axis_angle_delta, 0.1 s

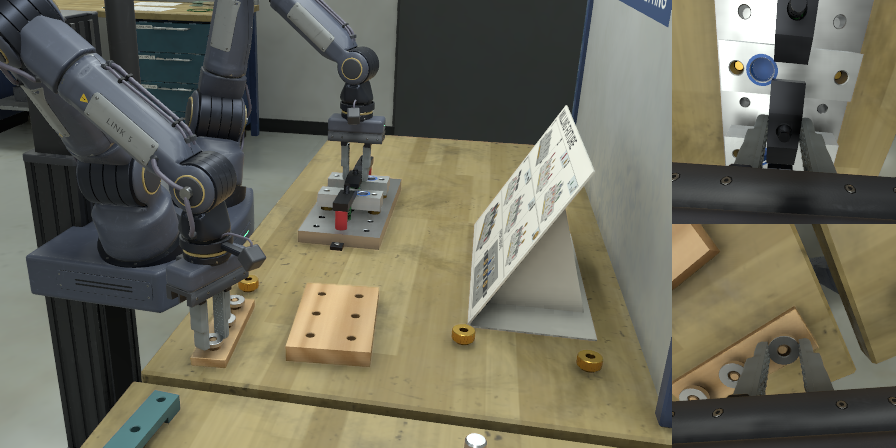R 316 -425 35, 0 0 -100, -34 -94 0, 28. L 382 171 88, 0 0 -100, -100 -5 0, 29. Base. Camera 695 -1230 559, -23 90 -38, 97 25 1

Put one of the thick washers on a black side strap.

right position: 0.0 0.0 0.0; gripper: 1.8
left position: 0.0 0.0 -0.7; rotation: -0.57 -0.80 0.18 0.1; gripper: 1.6
